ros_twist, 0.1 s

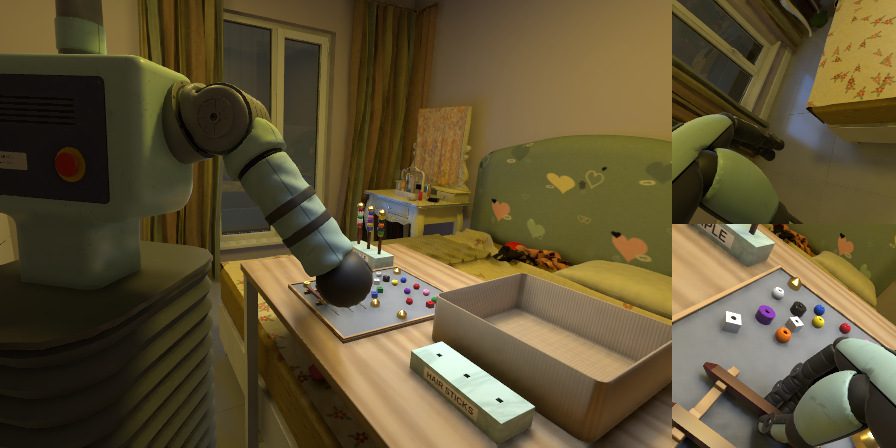R 398 -384 806, 18 14 -97, 63 -78 0, 5, tips 13 30 105, 18 48 106, 3 48 106. L 447 399 1104, 0 0 -100, -100 0 0, 81, tips 13 10 103, 18 -89 104, 3 -90 105. Base. Camera -513 -500 1209, 96 15 -23, 17 -98 5

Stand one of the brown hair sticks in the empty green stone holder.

right_twist: {linear: {x: -0.001, y: 0.000, z: 0.040}, angular: {x: 0.00, y: 0.00, z: 0.00}}
right_gripper: {position: 0.000}
right_thumb: {thumb_x: 0.000, thumb_y: 0.016, thumb_z: -0.016}
right_index: {index_x: -0.004, index_y: -0.030, index_z: -0.019}
right_middle: {middle_x: 0.000, middle_y: 0.015, middle_z: -0.010}
left_twist: {linear: {x: 0.000, y: 0.000, z: 0.000}, angular: {x: 0.00, y: 0.00, z: 0.00}}
left_gripper: {position: 0.081}
left_thumb: {thumb_x: 0.000, thumb_y: 0.000, thumb_z: 0.000}
left_index: {index_x: 0.000, index_y: 0.000, index_z: 0.000}
left_middle: {middle_x: 0.000, middle_y: 0.000, middle_z: 0.000}
cmd_vel: {linear: {x: 0.000, y: 0.000}, angular: {z: 0.00}}
